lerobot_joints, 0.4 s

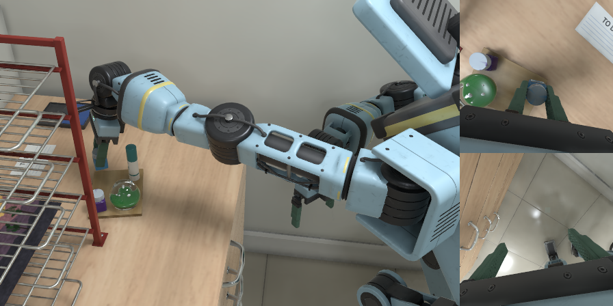R joints 112 -12 -91 88 -111 93 -80, 399 154 527, 0 0 -100, 0 -100 0, 110. L joints 135 32 -70 17 58 -89 57, 725 566 691, 7 25 -97, 96 -28 0, 30. Torso joints 124. Camera -257 936 1492, 62 -48 -62, -60 -80 1
{"right_j1.pos": 112.2, "right_j2.pos": -12.0, "right_j3.pos": -91.1, "right_j4.pos": 87.9, "right_j5.pos": -111.2, "right_j6.pos": 92.6, "right_j7.pos": -80.3, "right_grip.pos": 100, "left_j1.pos": 134.9, "left_j2.pos": 32.0, "left_j3.pos": -70.3, "left_j4.pos": 17.1, "left_j5.pos": 58.2, "left_j6.pos": -88.9, "left_j7.pos": 57.3, "left_grip.pos": 28, "t1.pos": 123.6}

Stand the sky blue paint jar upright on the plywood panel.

{"right_j1.pos": 112.3, "right_j2.pos": -12.0, "right_j3.pos": -91.1, "right_j4.pos": 87.9, "right_j5.pos": -111.2, "right_j6.pos": 92.6, "right_j7.pos": -80.3, "right_grip.pos": 100, "left_j1.pos": 131.4, "left_j2.pos": 32.9, "left_j3.pos": -69.2, "left_j4.pos": 19.1, "left_j5.pos": 58.2, "left_j6.pos": -86.7, "left_j7.pos": 58.7, "left_grip.pos": 0, "t1.pos": 123.6}
